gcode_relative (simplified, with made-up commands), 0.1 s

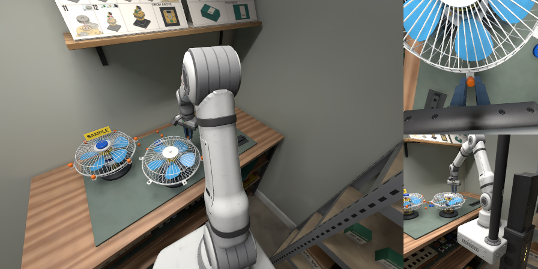R 549 -105 165, -1 0 -100, 85 53 -1, 14. Base. Camera -2 111 707, 66 -35 -67, -47 -88 0

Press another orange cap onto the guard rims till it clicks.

G91 G1 X0.2 Y0.0 Z-3.9 A0.0 B0.0 C0.0 S0.2
